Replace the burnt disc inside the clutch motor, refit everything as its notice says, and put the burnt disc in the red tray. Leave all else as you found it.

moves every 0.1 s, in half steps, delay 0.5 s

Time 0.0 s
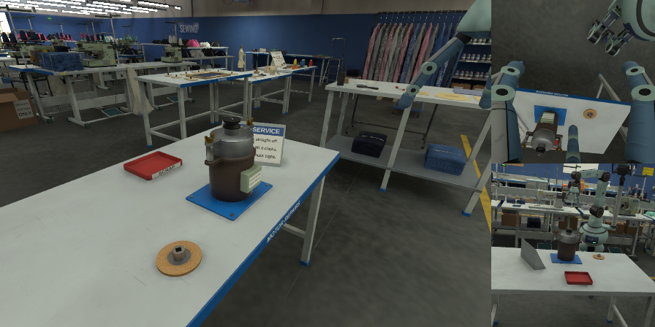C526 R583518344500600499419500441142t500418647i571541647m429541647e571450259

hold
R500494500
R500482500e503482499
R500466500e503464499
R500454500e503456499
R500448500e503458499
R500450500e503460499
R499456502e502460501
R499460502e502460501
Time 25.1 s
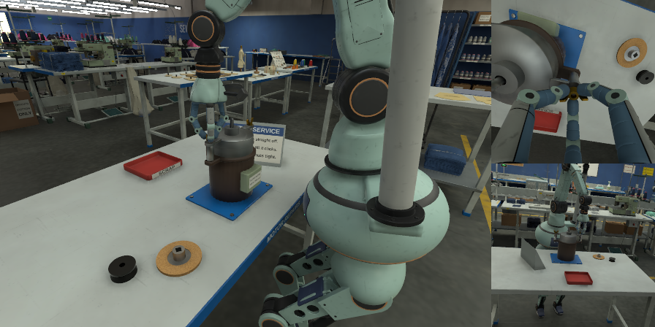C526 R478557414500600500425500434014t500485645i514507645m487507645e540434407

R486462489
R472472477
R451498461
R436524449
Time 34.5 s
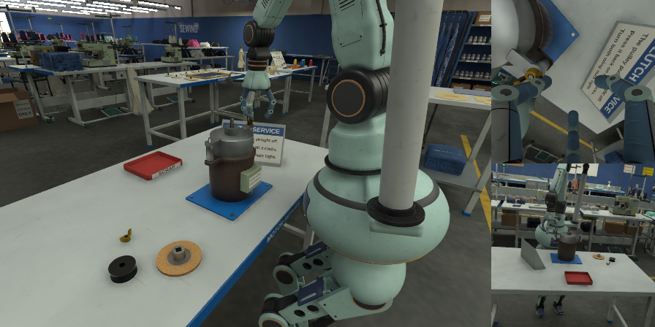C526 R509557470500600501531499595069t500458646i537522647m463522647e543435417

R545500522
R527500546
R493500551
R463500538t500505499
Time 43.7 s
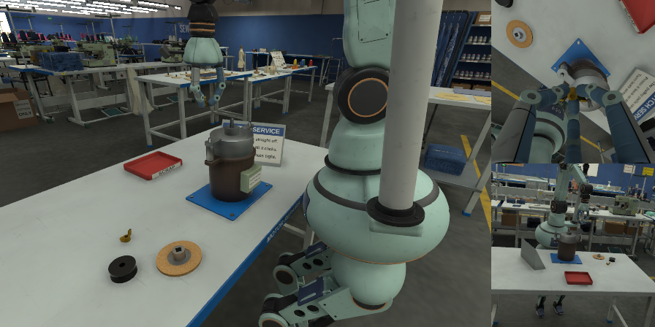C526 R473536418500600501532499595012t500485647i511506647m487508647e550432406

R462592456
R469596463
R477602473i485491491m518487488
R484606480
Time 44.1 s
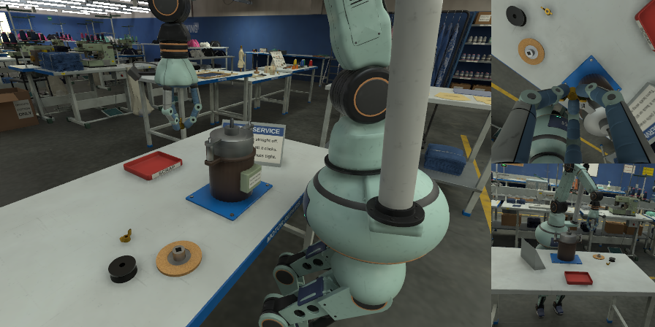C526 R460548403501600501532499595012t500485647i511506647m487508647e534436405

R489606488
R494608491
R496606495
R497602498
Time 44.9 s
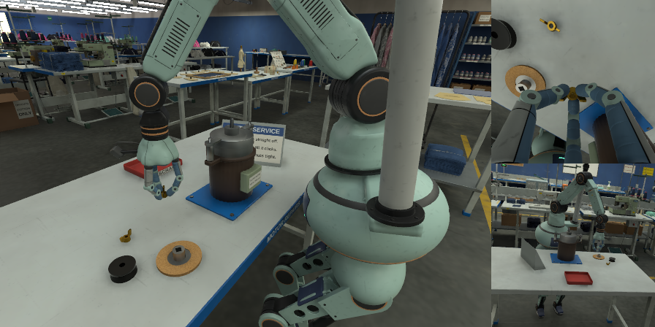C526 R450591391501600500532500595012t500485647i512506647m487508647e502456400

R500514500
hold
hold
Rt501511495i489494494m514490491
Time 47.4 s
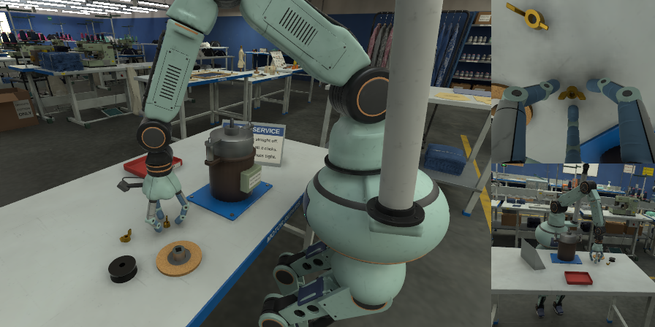C526 R449611391500600500532500595046t500469647i527516646m473516647e489471398

R502402501i502501500
R502398504
R504398505
R507398507
R511400512
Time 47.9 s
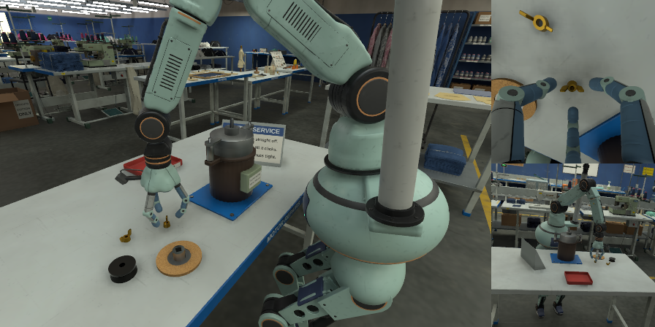C526 R449603391500600500531500595057t500463647i532518647m469518647e493466399

R519404519
R526406526
R534410536
R539418542
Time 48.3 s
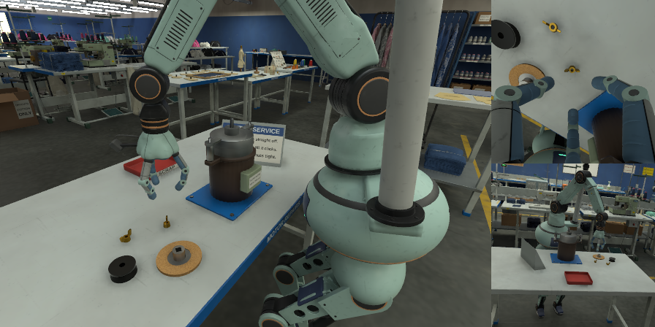C526 R450581392500600500532500595061t500461647i534519646m467519647e506452400

R547428552
R555440559
R560452565
R565466568
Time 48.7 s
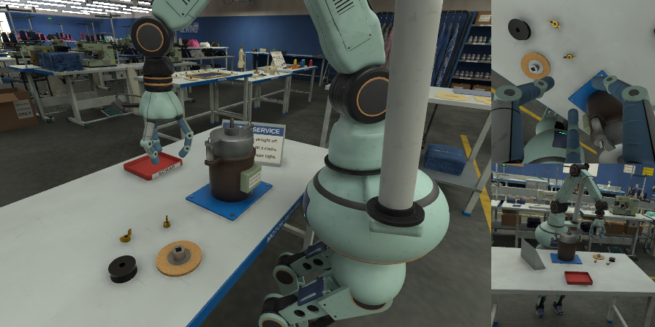C526 R454559396500600500532500595062t500461647i534519646m466519647e522442403

R569478573
R569488573
R569502573
R566516571
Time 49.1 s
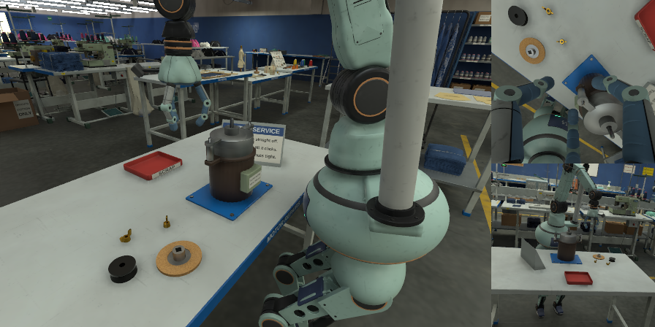C526 R465543407500600500532501595062t500461647i534519646m466519647e539435406

R551530557
R534538539
R516528520503500499500
hold
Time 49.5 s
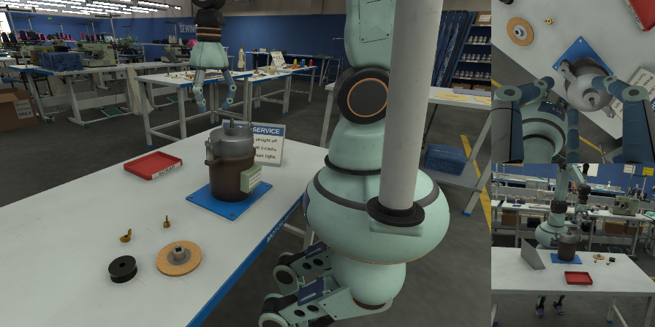C526 R480537422500600499532501595062t500461647i534519646m466519647e553431405

hold
hold
R500530500
R500558500t500506500i495497500m505497500
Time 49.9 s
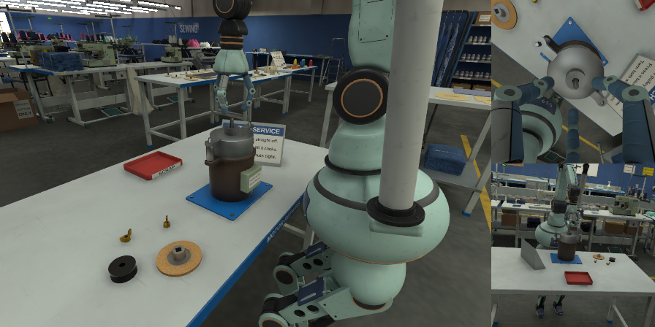C526 R491543434500600499532501595062t500461647i534519646m466519647e556431404

R500564500t500512500i490494500m511494500
R500556500t500512500i490494500m511494500
R501534498t500512500i490494500m511494500
Rt500512500i490494500m511493500
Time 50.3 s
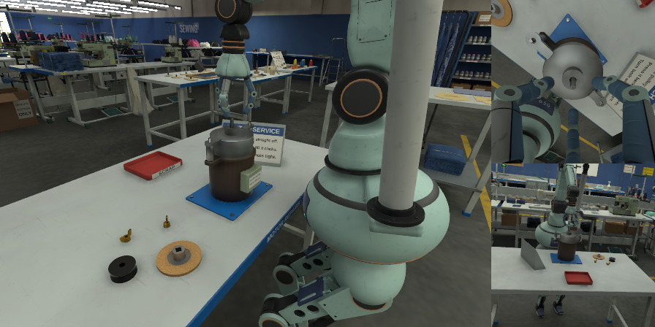C526 R492544435500600500532500595062t500461647i534519646m466519647e556431404

Rt500505498i494496498m507495497
Rt500517491i479487488m522487487
Rt500528483i466480475m534480474
Rt500525487i470483480m531482479
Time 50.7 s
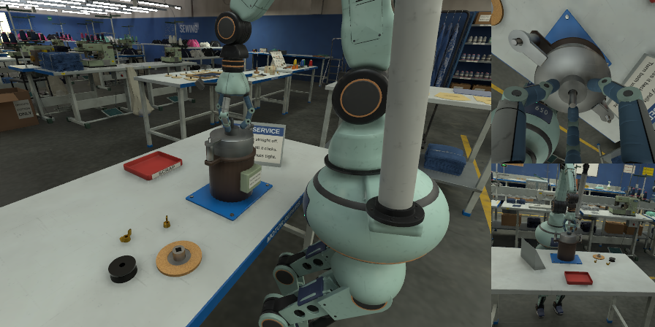C526 R492557435500600500532500595043t500471647i526515647m475515647e547433408

Rt500522489i473484484m527484483
hold
hold
hold
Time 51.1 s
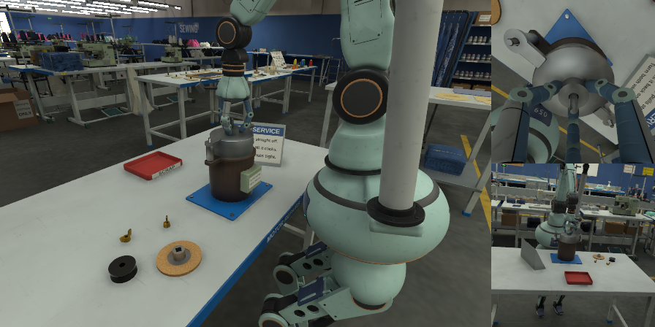C526 R492558434500600500532500595036t500474647i523513647m477513647e546433408

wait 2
R499496502
hold
R500498500
hold
R500494500
R500486500
R500474500
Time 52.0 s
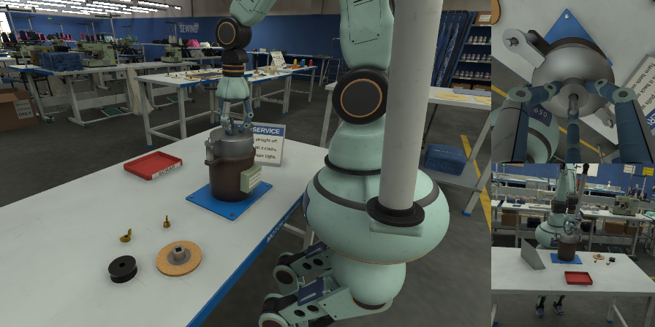C526 R492558435500600500532500595035t500475646i523513646m478513647e546433408

R501462498
R501446498
R500424500t500525488i470482480m531483480
R498408499t500528485i467480476m534481476
R498408499t500530483i464479473m537479473
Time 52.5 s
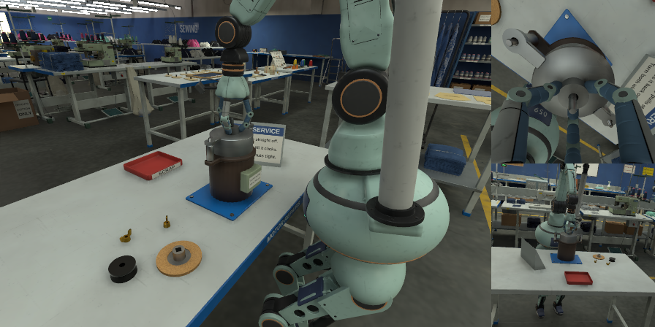C526 R492558435500600500532500595035t500475646i523513646m478513647e547433408

R491414499
R467434495
R439456491
R414480490
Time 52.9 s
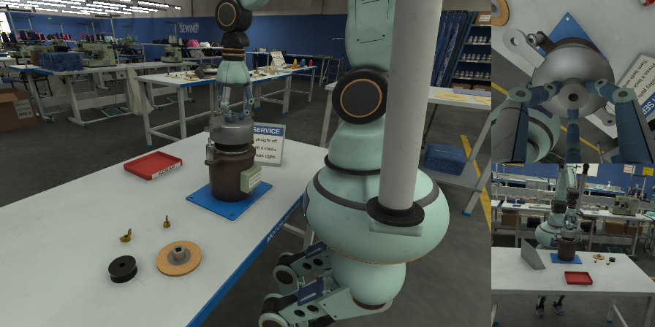C526 R492546435500600500532500595035t500475646i523513646m478513647e555431404

R399498487
R396514485500500500500
R398528484
R404542486
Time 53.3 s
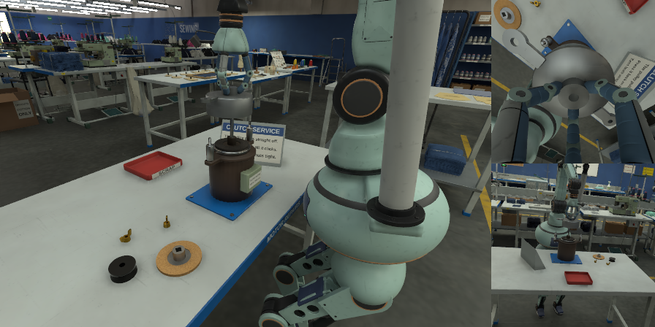C526 R489528434500600500532500595035t500475646i523513646m478513646e561430401

R411552487
R417562489
R426572490
R434580491
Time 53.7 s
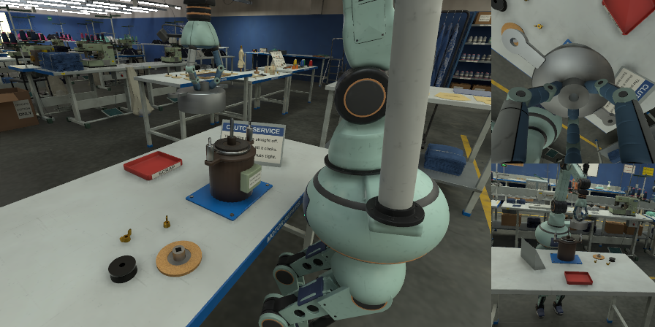C526 R468527431501600501532499595035t500475646i523513646m478513646e545433407

R443586492
R454594494
R463598495
R472600496
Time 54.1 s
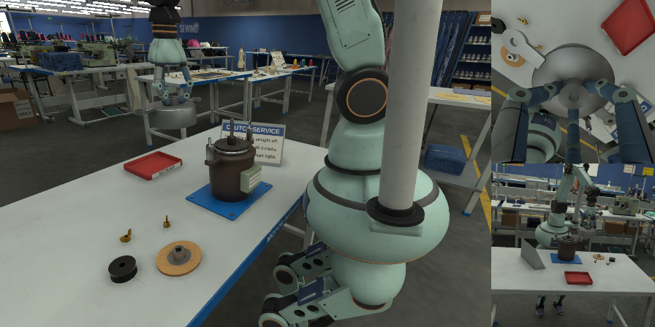C526 R448538429501600501532499595035t500475646i523513646m478513646e525441411

R479602499
R488602500
R494600501
R499586502
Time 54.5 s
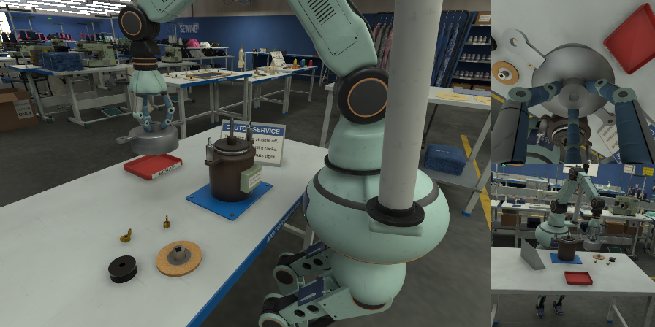C526 R435558427501600501532499595035t500475646i523513646m478513646e509452413

R500568500
R503546499
R502526501
R502510501
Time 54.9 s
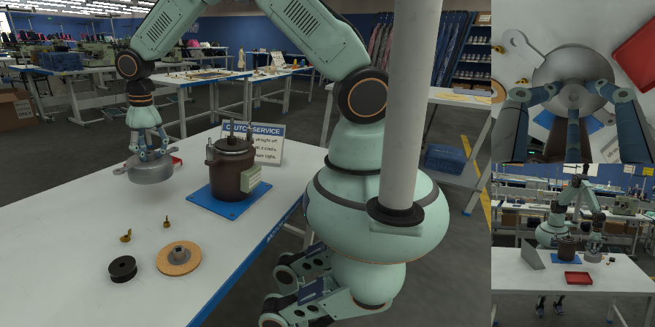C526 R430581426501600500532499595035t500475646i523513646m478513646e497464415

hold
hold
hold
hold
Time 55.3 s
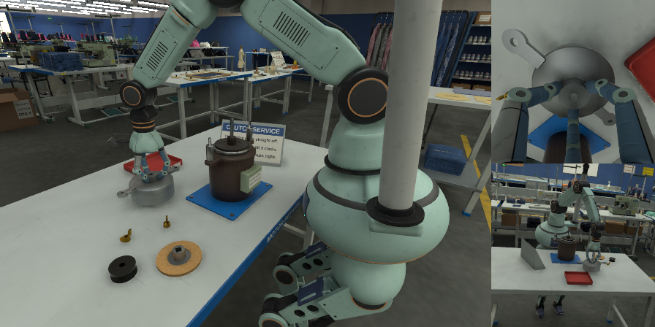C526 R430597426501600500532499595035t500475646i523513646m478513646e490472416

hold
R500498500
hold
hold
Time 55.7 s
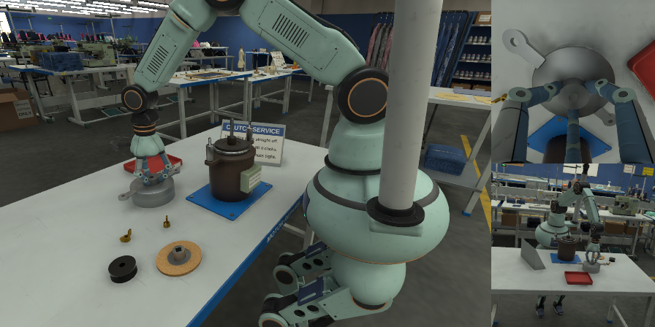C526 R430598426500600501532499595035t500475646i523513646m478513646e489473416

R500500500
R500502500t500529484i464478472
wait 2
R502504501t500515493i479488489m521489489
Rt500501500i499500500m501500500
R500502500t500498500i502501500m498501500
Rt500496500i503502500m497502500
Rt500490500i508505500m491505500
Rt500487500i511506500m488507500
Rt500492500i508504500m490505500
Ri503502500m493504500
Rm496502500
hold
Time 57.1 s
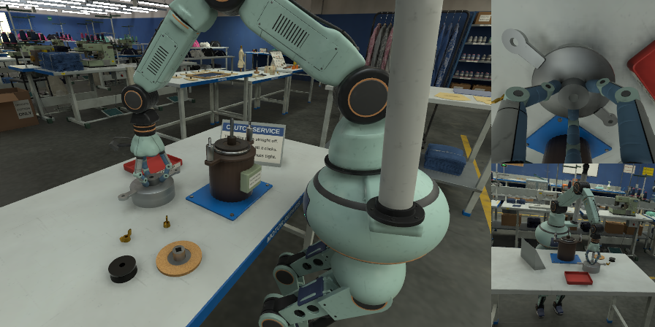C526 R430599426500600500532500595042t500471646i526515646m475515647e489473416

Rm498500500
Rm499500500
Rm500499500
Rm501499500
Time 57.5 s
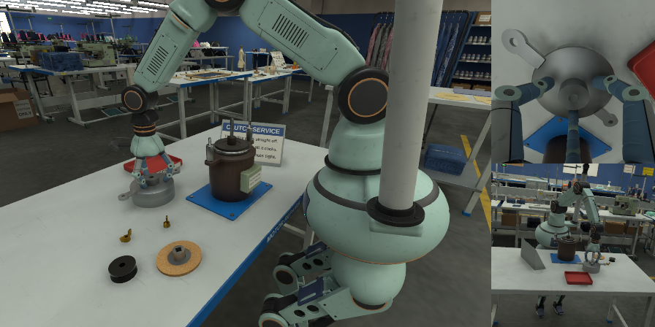C526 R430599426500600500532500595063t500461646i534520647m465521647e489474416

R500494500t500504500i496497500m504497500
R503464499m509495500
R504430500t500504500i496497500m504498500
R516408501t500504500i496498500m505498500
R533402505t500504500i494497499m505497499
R548404507t500515496i481489493m519489493
R558410509t500505499i493496498m507496498
R567416510t500497501i505503501m496502501
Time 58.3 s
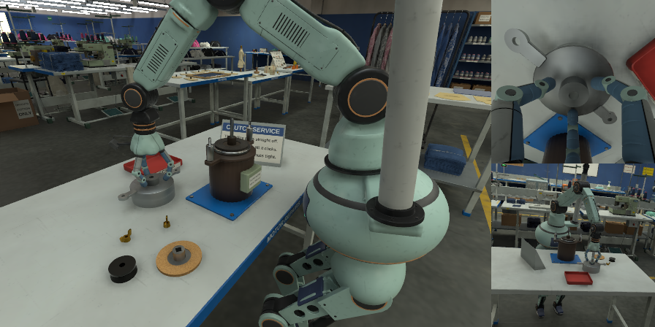C526 R430596426500600500532500595057t500464646i531518647m467519647e491471416

R574420510i510506504
R581424512
R585428512
R587432513m499501501
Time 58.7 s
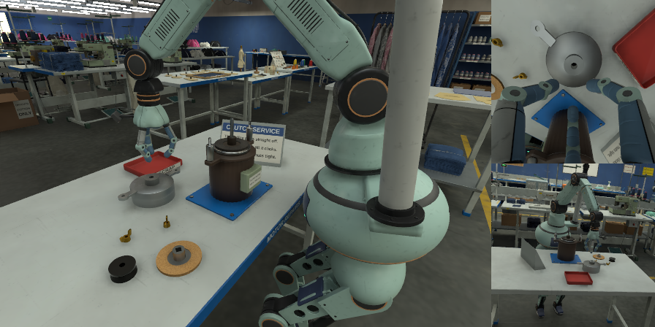C526 R437575427500600501531500595039t500471645i523513645m476514645e503457415

R588438514
R593444515
R596450514
R592464512
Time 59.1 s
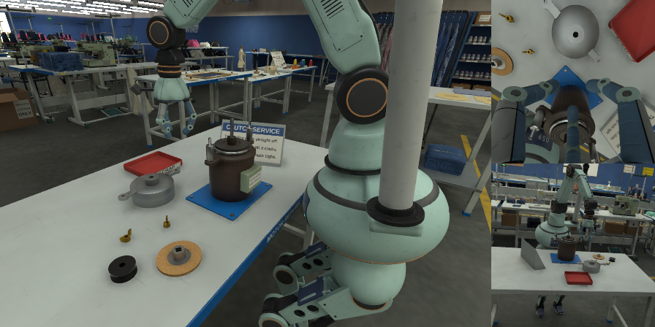C526 R453557429499600500532500595046t500469646i526515646m473515646e521443413

R585484512
R562514511
R536534507
R514528504
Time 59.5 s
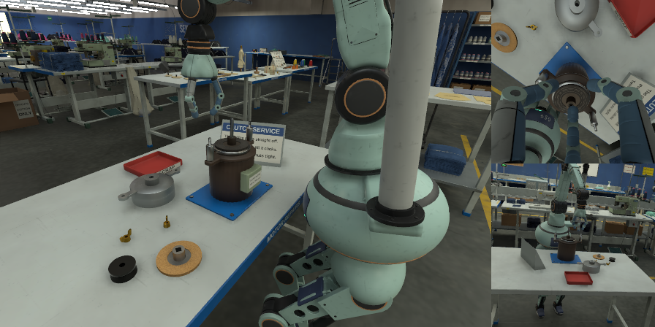C526 R472543432499600500532500595047t500468646i527516647m472516647e542434409

hold
hold
hold
R500530500
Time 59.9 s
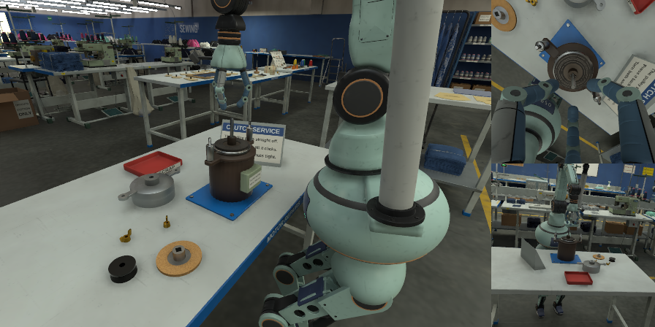C526 R490540434499600500532500595047t500468646i527516647m472516647e557431403

R498560499
R498572499
R500574500t500506500i494497500m505497500
R502570501t500512500i489494500m511494500
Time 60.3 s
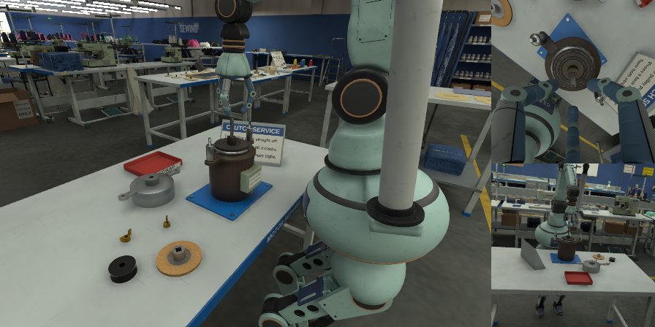C526 R492544435500600500532500595047t500468646i527516647m472516647e556431404

R500558500t500512500i489494500m511494500
R500534500t500512500i490494500m511494500
Rt500503499i495497498m504497498
Rt500508496i488492493m511494494
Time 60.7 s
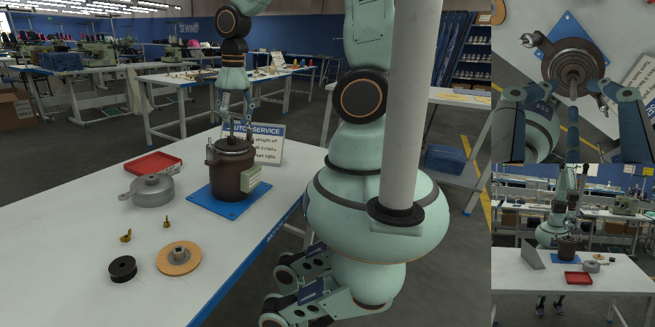C526 R492554435501600500532500595047t500468646i527516647m472516647e549432407

Rt500515491i479487486m519489487
Rt500519489i475485483m522487485
Rt500516491i479488486m518489488
Rt500513494i483490490m515492492
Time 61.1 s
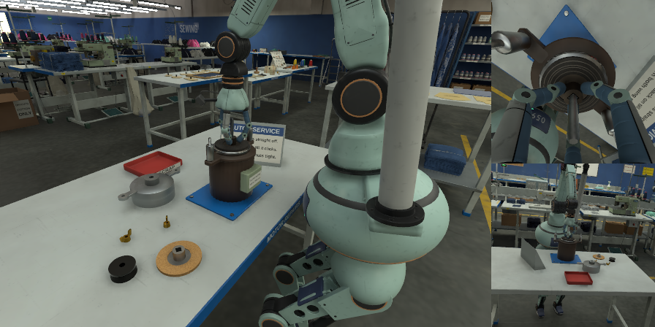C526 R492566435500600500531500595025t500480647i518511648m482510647e540435411

hold
Ri483489490
hold
hold
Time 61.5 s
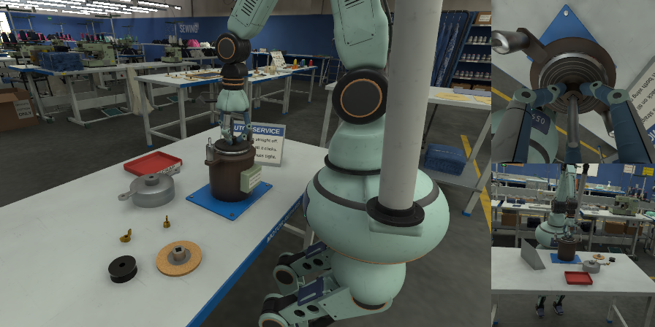C526 R492567435500600500531500595022t500481646i516510646m484509645e539435411

hold
R500498500
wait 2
R500484500
R500468500
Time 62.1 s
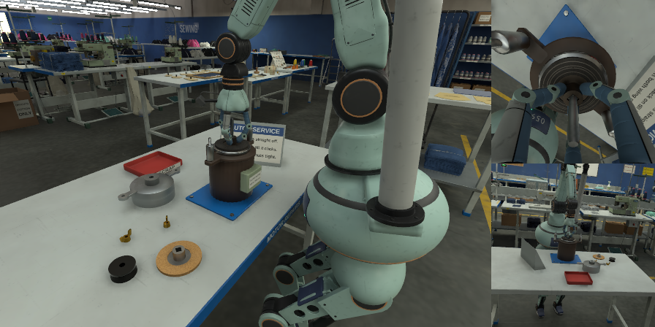C526 R492567435500600500531500595022t500480646i517510646m484509645e539435411

R501448498
R500430500
R500414500t500516492i480487487m517490490
R497410501t500518491i478486485m519488488
R487428506t500520489i476485483m521487486
R471454515
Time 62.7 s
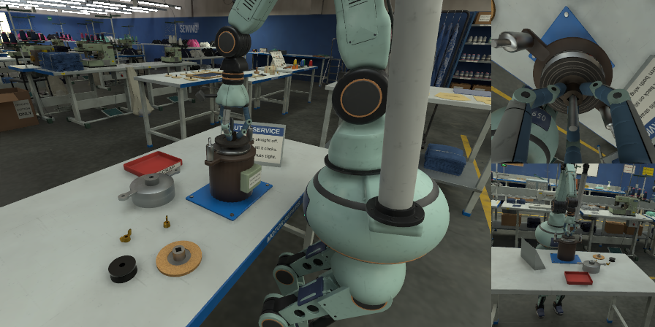C526 R492562435500600500531500595022t500480646i517510646m484509645e542434410

R445482529
R423506541t500519490
R413524546
R412534548
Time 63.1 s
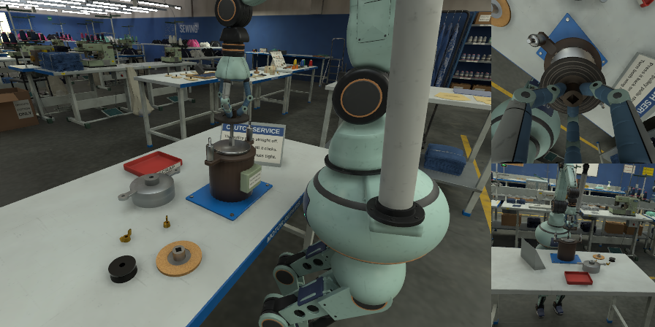C526 R492544435500600500532500595022t500480646i516509646m484509645e555431404

R411540549
R412542548
R413544546
R415548547
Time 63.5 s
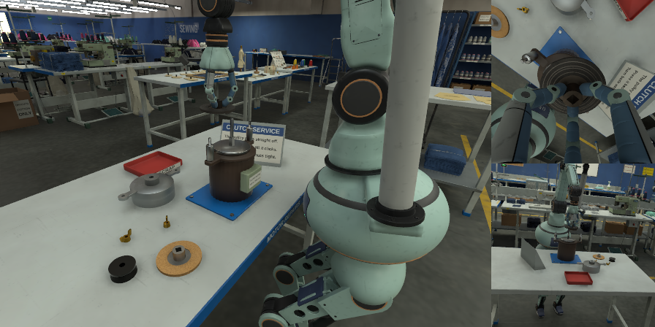C526 R479541442501600500532500595022t500481646i516510646m484509645e547433408

R415550547
R416552546i477484484
R416554546
R418556545
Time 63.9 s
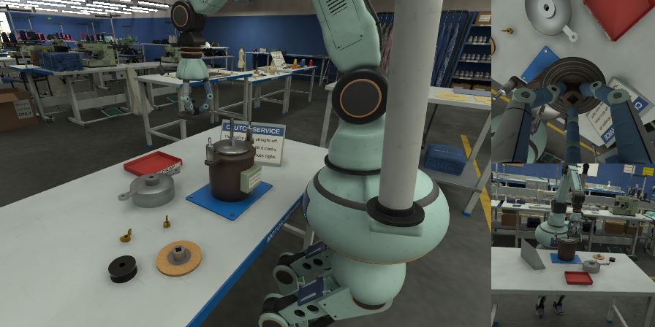C526 R459550452501600500532500595022t500481646i516510646m484509645e527441418

R422560543
R423564541
R427570539
R434576536
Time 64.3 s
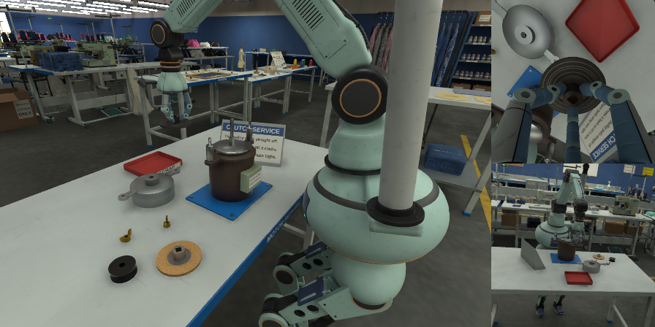C526 R441561463501600500532500595022t500481646i516509646m484509645e510455427

R452576526
R470566516i477484484m521488487
R486538507
R496512502
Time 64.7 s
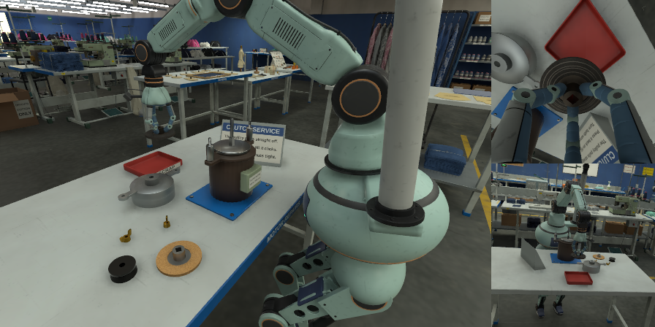C526 R424575472501600500532500595022t500481646i516509646m484509645e495474435

hold
hold
R498520499
R497542498
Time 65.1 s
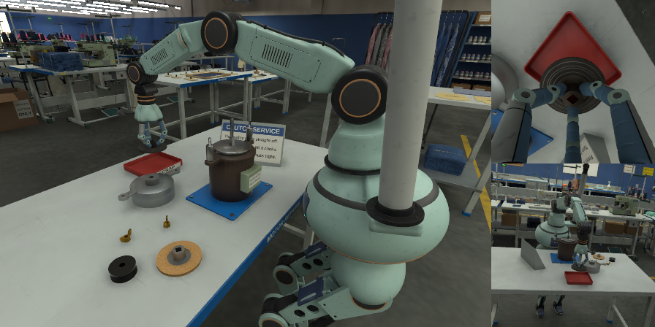C526 R415590477501600500532500595022t500481646i516509646m484509645e486496440

R497554498
R498554499501500503500
R500550500
R500538500
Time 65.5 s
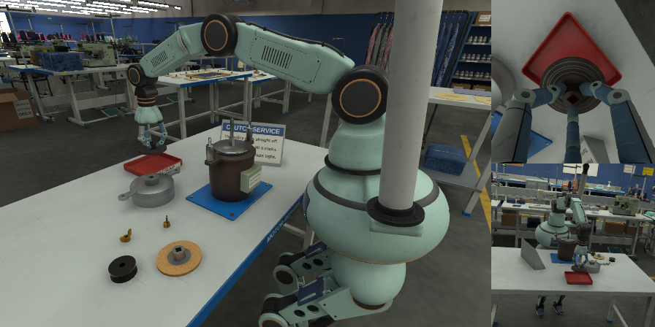C526 R414591477500600500532500595022t500481646i516509646m484509645e486497440

R500528500500500500500
R500518500
R500508500
hold
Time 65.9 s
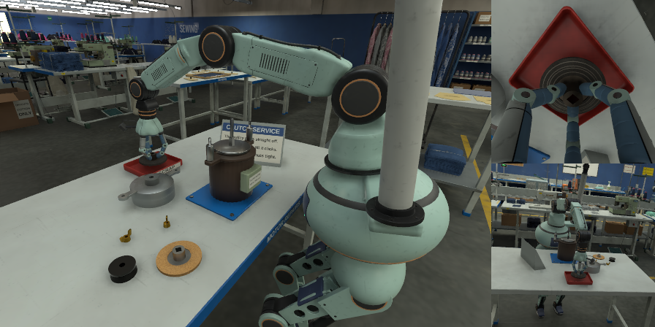C526 R414603477500600500532500595022t500481646i516509646m484509645e484503440

hold
R500500500t500510495i488491493m511494494
Rt500499500i499500500m501500500
R500498500t500498500i502501500m498501500
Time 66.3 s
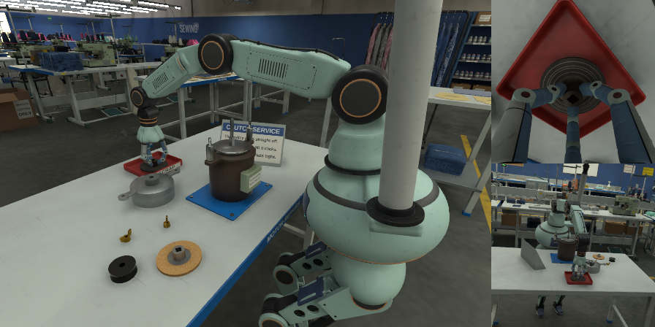C526 R414609477500600500532500595022t500481646i516509646m484509645e484508441

Rt500496500i503502500m497502500
Rt500492500i508505500m492504500
Rt500492501i508505500m492505501
Rt500495501i506503500
Ri502501500
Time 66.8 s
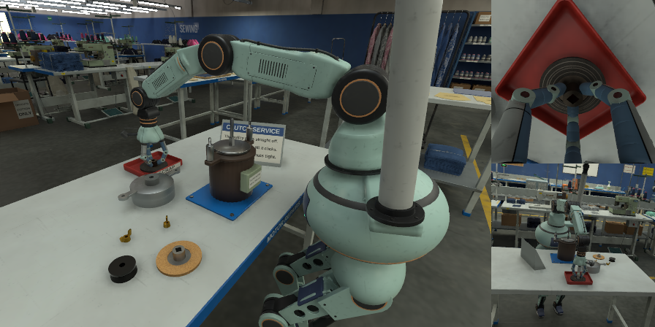C526 R414609477500600500532500595022t500480646i517509646m484509645e484509441

Rt500498500i502501500m497502500
hold
hold
Rt500499500
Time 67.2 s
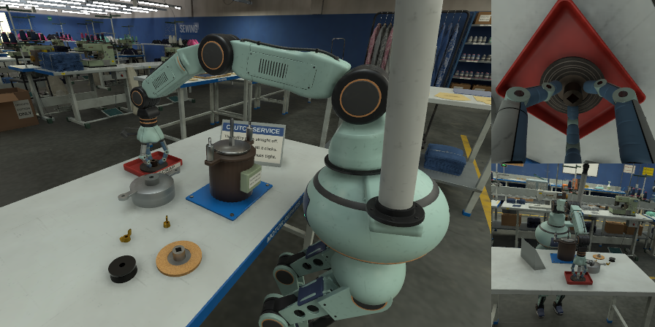C526 R414608477499600500532500595039t500472646i524514646m477513646e484508441

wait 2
R501468498
R504436493
R513422473
R523428450
R531434434
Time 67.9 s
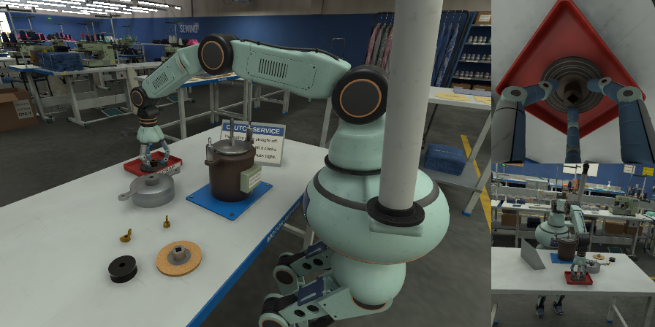C526 R414608477500600500532500595047t500468647i527516646m472516646e484508441

R537440421
R540444416
R541450415
R542454413
